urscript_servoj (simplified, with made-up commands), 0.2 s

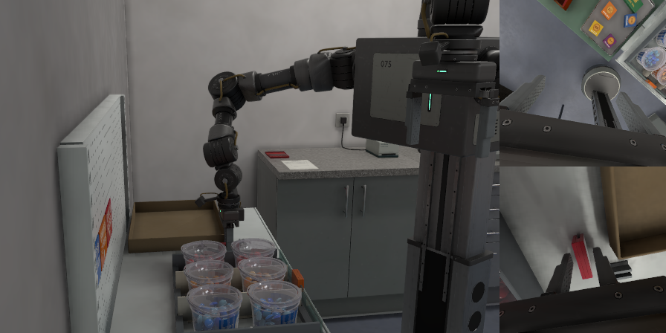R joints 75 53 -122 102 -48 -18 -20, 400 -396 30, 0 0 -100, -42 -91 0, 32. L joints -39 140 44 100 -76 35 139, 505 382 471, 0 0 -100, 0 -100 0, 110. Torso joints 924. Base. Camera 1192 850 610, -56 -80 -22, -82 57 1
right: servoj([1.3090, 0.9242, -2.1257, 1.7872, -0.8449, -0.3062, -0.3429])
right: rq_move(180)
left: servoj([-0.6821, 2.4503, 0.7752, 1.7406, -1.3195, 0.6089, 2.4279])
left: rq_move(0)
set_torso([0.924])
set_base([0.000, 0.000, 0.0000])

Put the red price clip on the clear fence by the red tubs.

right: servoj([1.3020, 0.9238, -2.1260, 1.7825, -0.8365, -0.3095, -0.3483])
set_base([0.000, 0.000, -0.0002])
